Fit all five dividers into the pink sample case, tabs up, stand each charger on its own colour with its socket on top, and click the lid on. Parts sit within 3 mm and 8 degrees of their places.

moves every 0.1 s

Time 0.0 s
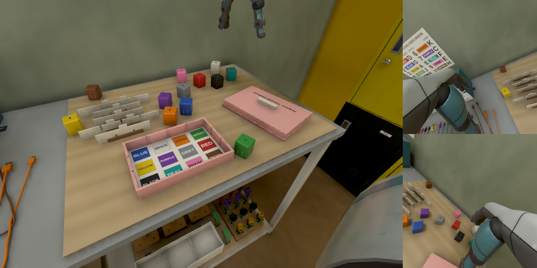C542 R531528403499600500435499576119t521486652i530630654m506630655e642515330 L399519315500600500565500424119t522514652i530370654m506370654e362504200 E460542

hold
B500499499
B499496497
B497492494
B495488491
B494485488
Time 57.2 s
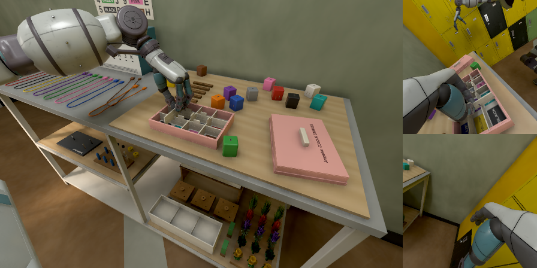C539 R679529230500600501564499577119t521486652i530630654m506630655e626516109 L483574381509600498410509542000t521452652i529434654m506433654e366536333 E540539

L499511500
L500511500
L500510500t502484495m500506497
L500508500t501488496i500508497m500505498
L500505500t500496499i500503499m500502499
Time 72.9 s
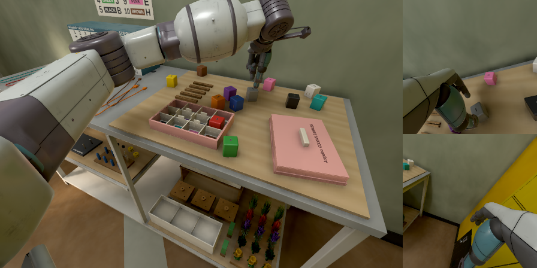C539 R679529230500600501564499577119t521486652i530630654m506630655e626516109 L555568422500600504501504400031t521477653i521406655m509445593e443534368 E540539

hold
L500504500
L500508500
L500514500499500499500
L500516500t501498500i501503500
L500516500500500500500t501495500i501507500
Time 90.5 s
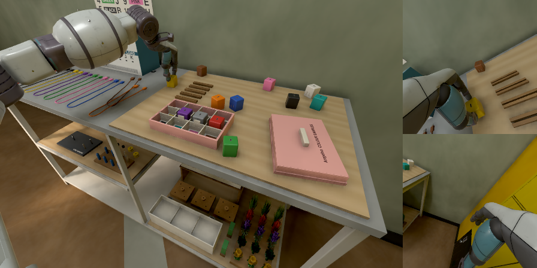C539 R679529230500600501564499577119t521486652i530630654m506630655e626516109 L469576455502600504470504405021t521472653i523415655m509446593e381539346 E540539

Lt501487497i501511497
L500500500t501488498m500500496
L500494500m500500496
L500488499m500500496
L500479494500501500500m500500496
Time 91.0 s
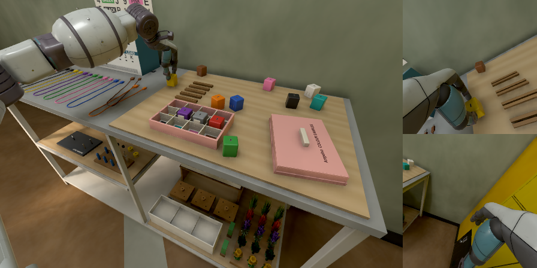C539 R679529230500600501564499577119t521486652i530630654m506630655e626516109 L469574455502600504470504405019t521470653i523416654m509446586e381539346 E540539

L501473486
L503471474500502500500m500500496
L504473463500502500500
L505478455500503500500m500500497
L506482449499503500500m500499497
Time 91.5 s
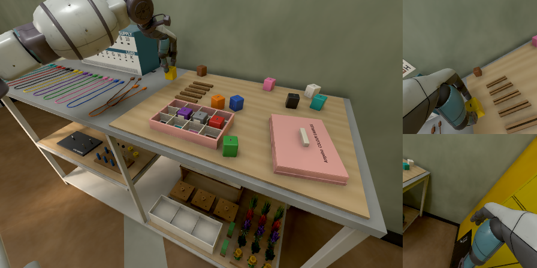C539 R679529230500600501564499577119t521486652i530630654m506630655e626516109 L471561440502600505466505406019t521470653i523416654m509445581e375536341 E540539

L506488447499503500500
L506491446499503500500
L506494445499504500500
L507496444499504500500
L506499445499503500500
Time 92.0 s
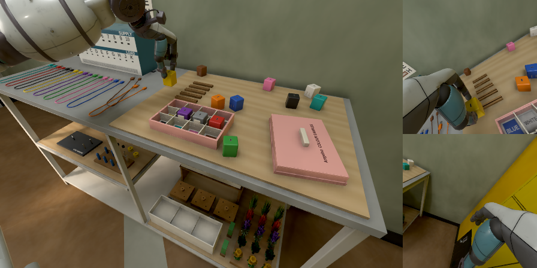C539 R679529230500600501564499577119t521486652i530630654m506630655e626516109 L474557413502600505461506408020t521470653i523416654m509444578e364534332 E540539

L506502445498503500500
L506505449498503500500
L506508454499503500500e489499488
L504511466499502500500e492501491
L503513478
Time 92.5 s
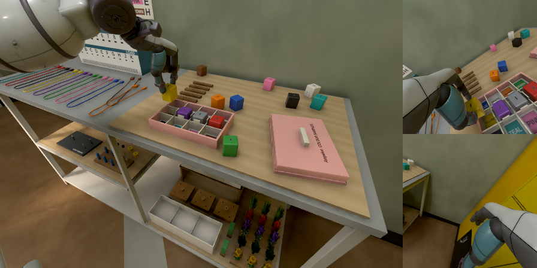C539 R679529230500600501564499577119t521486652i530630654m506630655e626516109 L477559388502600505457506410020t521470653i523416654m509444578e357532324 E540539

L501512490
L501510497
L501506500
hold
L500501500
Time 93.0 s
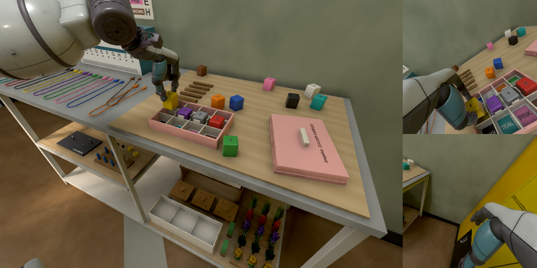C539 R679529230500600501564499577119t521486652i530630654m506630655e626516109 L478564386502600504457505410020t521470653i523416654m509444578e357532323 E540539

hold
hold
L499504500500499501500
L498508500500498501500
L498515500
L499520500500499500500t502488498
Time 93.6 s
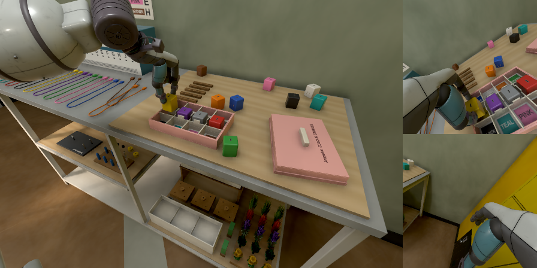C539 R679529230500600501564499577119t521486652i530630654m506630655e626516109 L477567386501600504458504409020t521470653i523416654m509444578e356532323 E540539

L500522499
L501519500t502491498i501508498
L500513500t500497500i500503500
L500507500t499500500i500499500
Lt499501500
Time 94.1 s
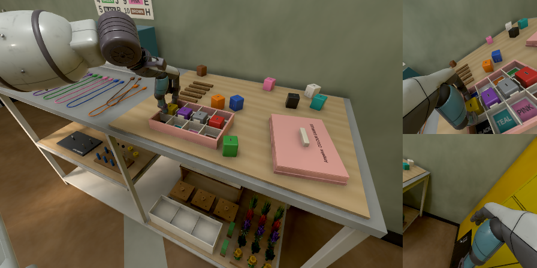C539 R679529230500600501564499577119t521486652i530630654m506630655e626516109 L477575386501600504459504409021t522471653i522415655m509444578e356532322 E540539

Lt500501500
Lt500502500i500500499
Lt500502500i500499500
L500499500
L500494500
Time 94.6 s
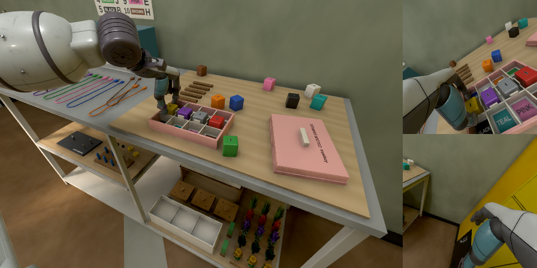C539 R679529230500600501564499577119t521486652i530630654m506630655e626516109 L477575386501600504458504409024t521473653i522413655m509444578e355532322 E540539

L501487499t500501500i500499500
L506481494500498500500t500504500i499495500m500501504
L513477488500496500500i499494500m500501507
L524478479500494500500m500499509
L532482472500493500500t500502500m500500508
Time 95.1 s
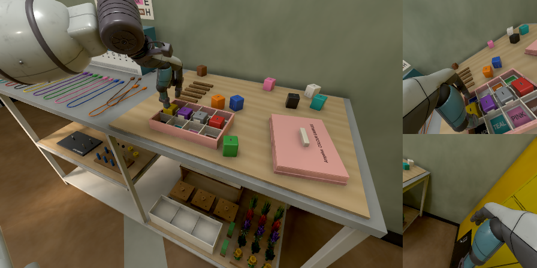C539 R679529230500600501564499577119t521486652i530630654m506630655e626515109 L482566381502600504463505407030t521477653i522407655m509445585e360533327 E540539

L539487465499492501500m500500507
L541490463499491501500e548505545
L543494462500491501500e553502545
L543496462500491500500
L543500461500491500500
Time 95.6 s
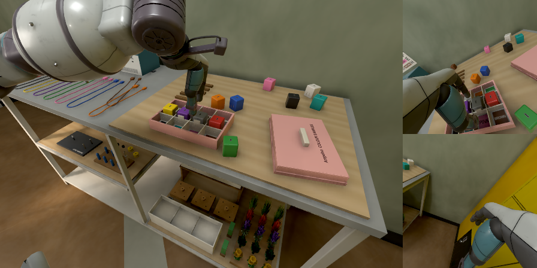C539 R679529230500600500564499577119t521486652i530630654m506630655e626515109 L502561362502600504478504403032t521478653i521407655m509445592e383535347 E540539

L543502461499491501500e572501540
L541505463499492501500e569491533
L537508467499492501500e561480525
L527511475500494501500e547476515
L518512483e529481508
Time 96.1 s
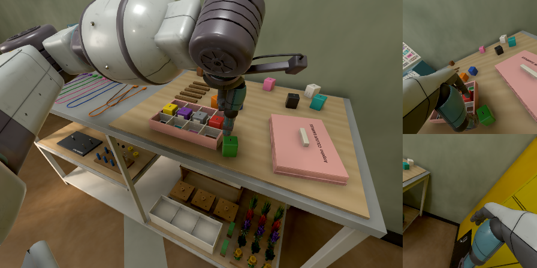C539 R679529230500600500564500577119t521486652i530630654m506630655e625515109 L521565345500600504492504400032t521478653i521407655m509445592e414529362 E540539

L508512492500499500500e512491503
L502509498e501494500
L500505500
hold
hold
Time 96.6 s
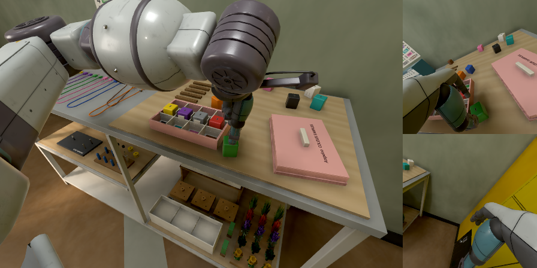C539 R679529230500600501564499577119t521486652i530630654m506630655e626516109 L523568343500600504493504400032t521478653i521407655m509445592e417526363 E540539

hold
L500504500e498499500
L500509500499501500500e498496498
L500513500e496493498
L500515500t500498500i500502500
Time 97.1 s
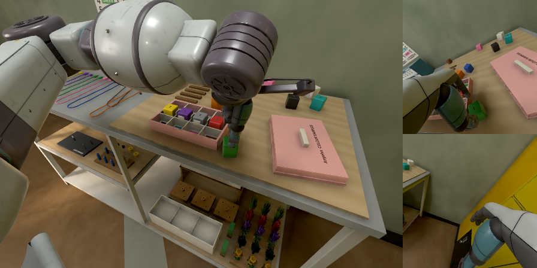C539 R679530230500600501564499577119t521486652i530630654m506630655e626516109 L524572343500600503492503400032t521478653i521407655m509445592e417525362 E540539

L499515500t500495500i500505500
L500512500t500495500
L500508500t500495500i501505500
L500504500t500496500i501505500
L500501500t500496500i501505500
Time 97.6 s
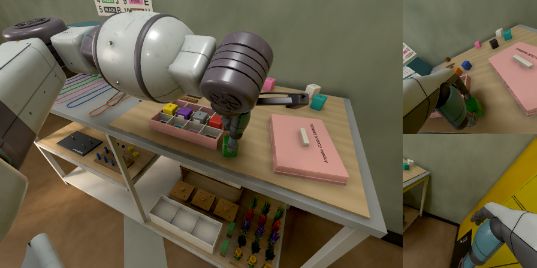C539 R679529230500600501564499577119t521486652i530630654m506630655e626516109 L523577343500600503492503400022t521472653i523413655m509445592e416527362 E540539

Lt500496500i500505500
Lt500497499i500504499
Lt501493498i501508498m500500497
L500499500t501489497i502511497m500501496
L500494500m500500496
L500488500500501500500t501488498i501511498m500500496
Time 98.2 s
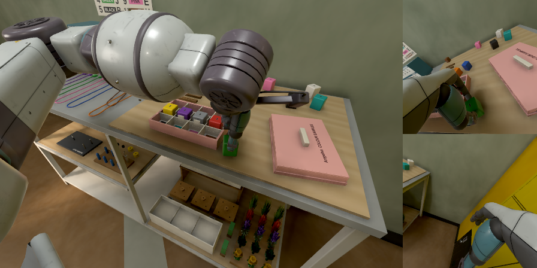C539 R679529230500600501564499577119t521486652i530630654m506630655e626516109 L523575343500600503492503400019t521470653i523416654m509445588e416526362 E540539

L500485501500508500500m500500496
L500485503500515500500m500500496
L499485505500519500500e470496490
L499486506500520500500m500500496
L499487508500520499500
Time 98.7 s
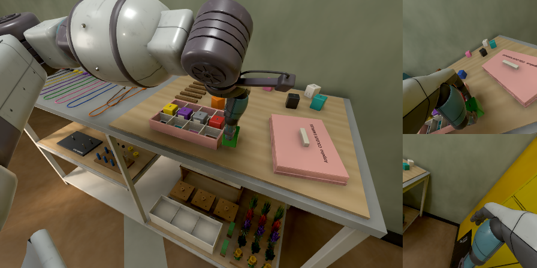C539 R679529230500600501564499577119t521486652i530630654m506630655e626516109 L523568345500600503464503407019t522470653i523415655m509445582e406525359 E540539

L499489509500520499500m500500497
L499490510500520499500m500499498
L499490511499520499500
L499491513499520499500
L499493513500521499500
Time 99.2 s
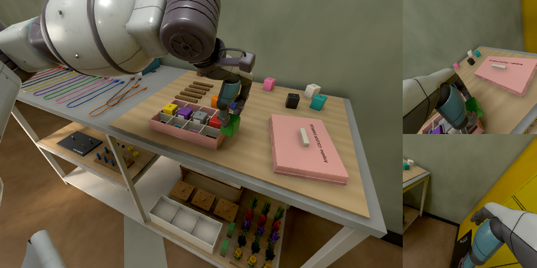C539 R679529230500600501564499577119t521486652i530630654m506630655e626516109 L523563351502600502434503425019t522470653i523415655m509444579e393527353 E540539

L499494513500521499500
L498494514500520499500
L499494514499520499500e484501491
L499495514499520500500
L499496514500520500500
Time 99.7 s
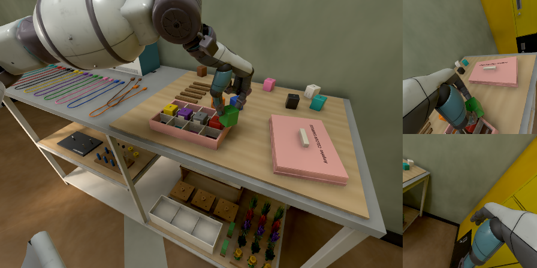C539 R679530230500600501564499577119t521486652i530630654m506630655e626516109 L523560358502600502412503453019t522470653i523415655m509444579e385529348 E540539

L499498515500520499500
L499498515499520499500
L499498515499520500500
L499498515500520500500
L500499514500520500500
